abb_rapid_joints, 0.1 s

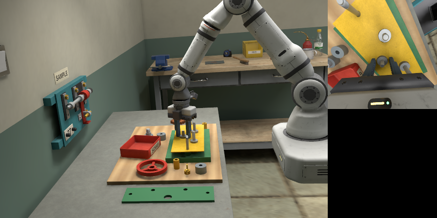R joints 11 31 116 1 33 107, 521 -88 72, 0 1 -100, -88 48 0, 39. Torso joints 509. Base. Camera 389 1242 589, 15 -95 -29, -99 -13 -8
MoveAbsJ [11.0,30.6,116.3,0.7,33.1,107.0], vmax, fine, tool0;
g_MoveTo 39.4;
Set_torso [509.3];
Set_base [0.0,0.0,0.0];

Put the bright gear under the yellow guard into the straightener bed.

MoveAbsJ [11.1,29.7,116.3,0.7,33.9,107.0], vmax, fine, tool0;
g_MoveTo 44.4;
